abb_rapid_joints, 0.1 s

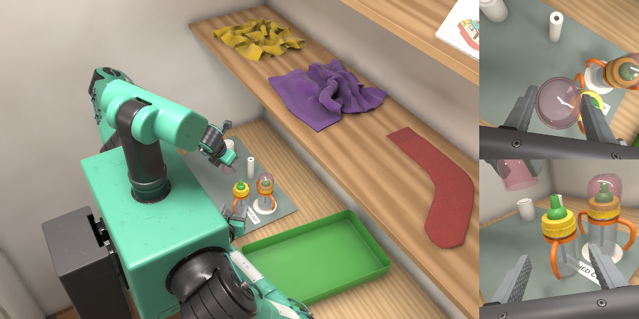R joints 32 1 -100 89 -47 -49 -94, 387 281 116, 66 72 -22, 74 -67 3, 70. L joints 39 81 -70 133 -144 68 84, 434 403 205, 41 16 -90, 35 -94 0, 52. Torso joints 804. Base. Camera -87 -629 1339, 35 63 -69, 87 -49 -1
T_ROB_R: MoveAbsJ [32.5,0.7,-99.5,88.6,-46.8,-48.8,-93.7], vmax, fine, tool0;
T_ROB_R: g_MoveTo 70.4;
T_ROB_L: MoveAbsJ [39.1,81.4,-69.5,132.9,-143.7,68.4,83.6], vmax, fine, tool0;
T_ROB_L: g_MoveTo 52.3;
Set_torso [803.8];
Set_base [0.0,0.0,0.0];

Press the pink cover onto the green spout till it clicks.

T_ROB_L: MoveAbsJ [40.0,76.3,-69.0,133.8,-144.0,72.0,80.2], vmax, fine, tool0;
T_ROB_L: g_MoveTo 44.1;
Set_base [0.1,0.0,0.0];
